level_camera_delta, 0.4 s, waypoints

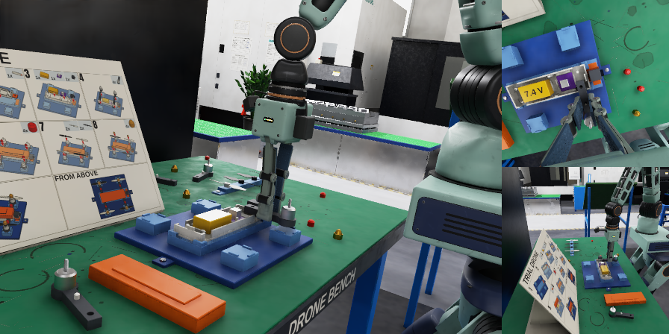R 63 227 761, 0 100 0, 54 0 84, 15. Base. Camera 287, 3 21 98, 99 -13 0

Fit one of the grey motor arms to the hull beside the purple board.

R501502501500501499494 B500500500
